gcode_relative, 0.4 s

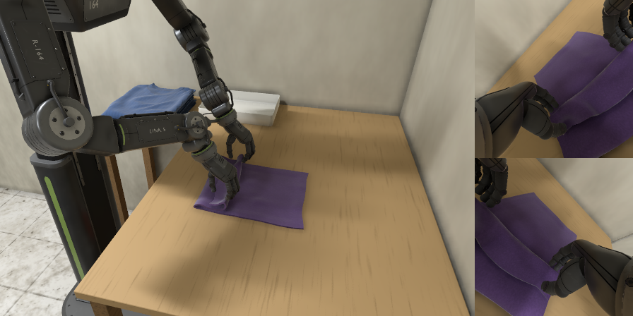R 404 -73 48, -12 0 -99, 99 3 -12, 29, tips 12 18 105, 18 60 106, 3 60 106, -11 61 103, -23 62 92. L 408 97 49, -12 1 -99, -99 4 12, 30, tips 12 -18 105, 17 -61 105, 3 -61 106, -11 -61 102, -23 -63 92. Base. Camera 610 -766 612, -19 82 -54, 97 23 0

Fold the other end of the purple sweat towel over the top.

T1 G91 G1 X-5.1 Y0.5 Z2.5 A0.3 B-7.0 C-0.7 S40.8
T1 M100 (thumb) -0.1 -3.9 0.0
T1 M100 (index) 0.0 4.3 0.1
T1 M100 (middle) 0.0 4.3 0.1
T1 M100 (ring) 0.0 4.3 -0.1
T1 M100 (little) 0.0 3.6 0.1
T2 G91 G1 X-5.7 Y-0.7 Z2.5 A0.1 B-7.0 C0.6 S41.8
T2 M100 (thumb) -0.1 4.0 0.0
T2 M100 (index) 0.0 -4.6 0.1
T2 M100 (middle) 0.0 -4.1 0.1
T2 M100 (ring) 0.0 -4.1 0.1
T2 M100 (little) -0.1 -4.2 0.1
